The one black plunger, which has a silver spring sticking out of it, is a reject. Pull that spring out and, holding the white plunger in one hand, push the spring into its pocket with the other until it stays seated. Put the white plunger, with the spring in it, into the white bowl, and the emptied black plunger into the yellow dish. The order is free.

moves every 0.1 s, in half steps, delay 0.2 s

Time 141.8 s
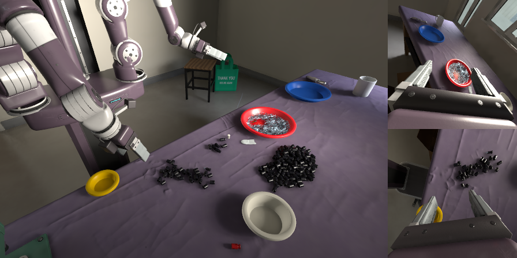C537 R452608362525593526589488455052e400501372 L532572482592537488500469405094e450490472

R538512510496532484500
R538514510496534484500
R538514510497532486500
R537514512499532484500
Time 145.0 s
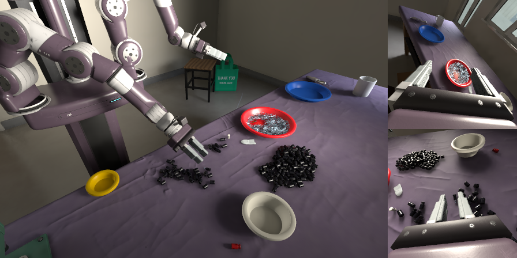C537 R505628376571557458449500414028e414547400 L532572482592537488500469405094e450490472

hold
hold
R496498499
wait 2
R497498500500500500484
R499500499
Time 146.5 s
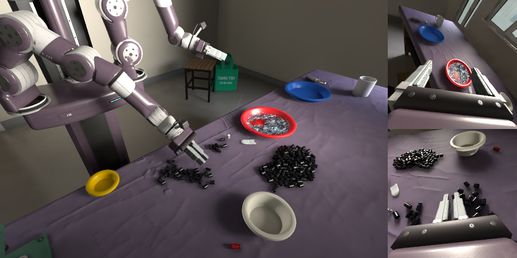C537 R506631374570557458449500414012e415549399 L532572482592537488500469405094e450490472

R501508496500500500500
R501508496
R499508499
R499508501
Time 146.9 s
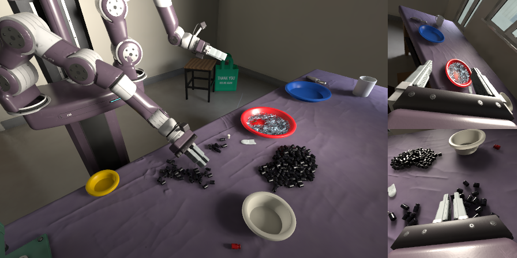C537 R506633373570557458448500414012e416552399 L532572482592537488500469405094e450490472

R499510501
R499508501
R499504499
R497502500
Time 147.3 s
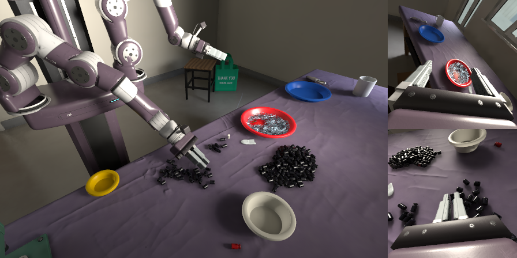C537 R506636373570557458448500414012e416554399 L532572482592537488500469405094e450490472

R497502500
R497502500
R499504499
hold
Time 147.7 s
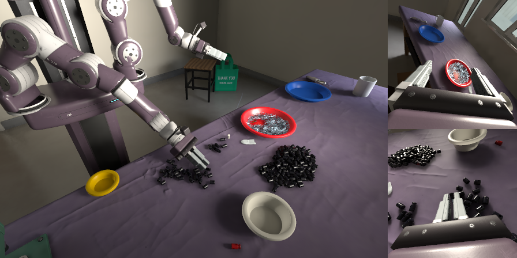C537 R506636373570557458448500414012e416554399 L532572482592537488500469405094e450490472

R499504501
hold
R499498499
hold
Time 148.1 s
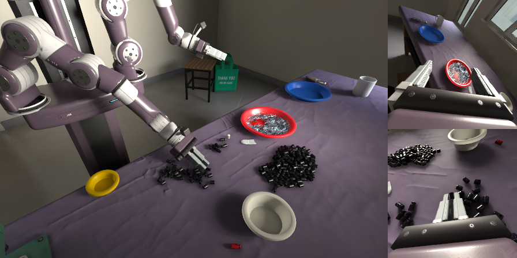C537 R506637373570557457448500415012e416555399 L531572482592537488500469405094e450490472

hold
hold
hold
hold
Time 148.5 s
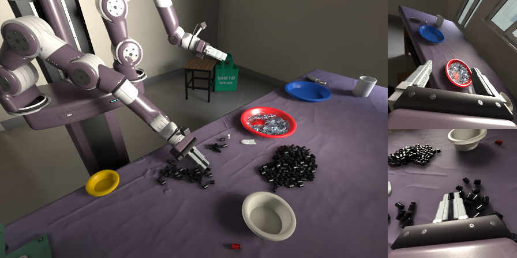C537 R506637373570557458448500414012e416555399 L532572482592537488500469405094e450490472

R500498503
hold
hold
R500498500
R500498500500500500488
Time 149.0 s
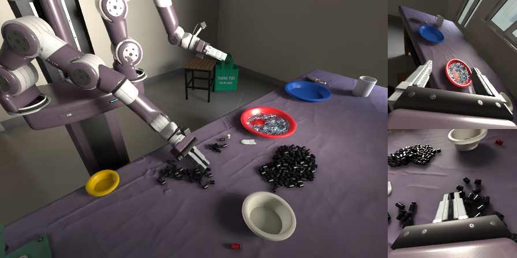C537 R507637374570557458448500414012e416555399 L532572482592537488500469405094e450490472

hold
hold
hold
hold
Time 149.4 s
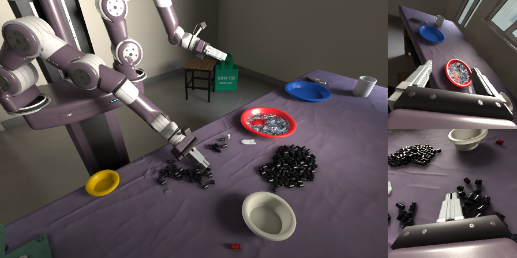C537 R507637374570557458448500414002e417555399 L532572482592537488500469405094e450490472

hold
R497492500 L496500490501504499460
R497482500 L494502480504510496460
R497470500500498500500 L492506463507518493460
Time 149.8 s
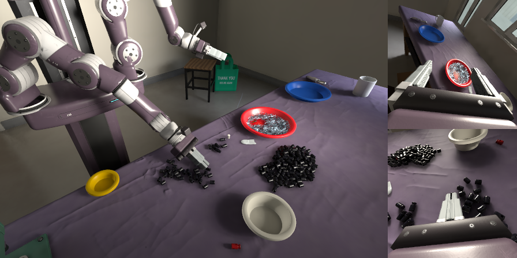C537 R507637374570557458448500414002e417554399 L532572481592537487499469405085e450490472

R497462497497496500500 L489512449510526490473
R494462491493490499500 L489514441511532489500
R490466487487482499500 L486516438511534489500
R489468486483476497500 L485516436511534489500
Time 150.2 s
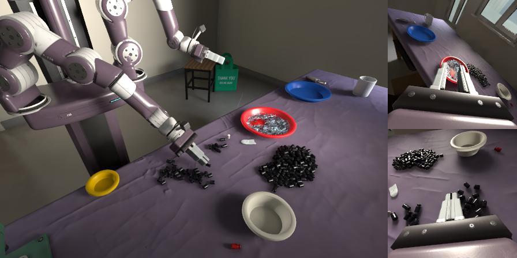C537 R506630373572556459452498413003e414549398 L530574472591533474481476405028e453493473

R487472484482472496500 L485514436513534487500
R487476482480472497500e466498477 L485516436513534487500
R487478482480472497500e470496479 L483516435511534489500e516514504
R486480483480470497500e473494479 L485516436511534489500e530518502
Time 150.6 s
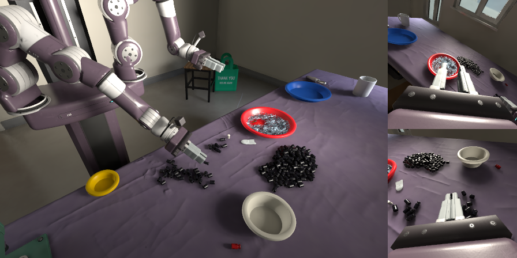C537 R504624370579551466467489406004e408548396 L528578460586529458460486409028e457496474

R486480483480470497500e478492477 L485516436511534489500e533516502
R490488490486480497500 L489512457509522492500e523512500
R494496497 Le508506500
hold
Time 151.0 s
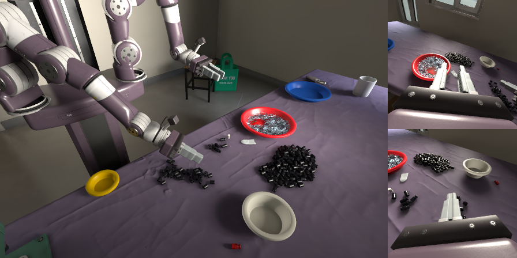C537 R502621367586545476486476404000e403547391 L525581447576527442440498420028e462499474

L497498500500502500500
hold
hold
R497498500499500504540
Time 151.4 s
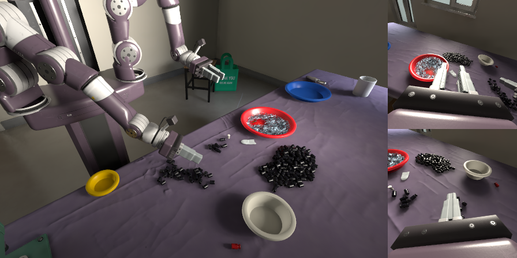C537 R502620367587544477488475404000e402547390 L525582446575527440438499421028e463500474

R497498500499500510540e508484500 Le499500499
R499500499497500520540
R497500500497498528512
R497502503498496533500
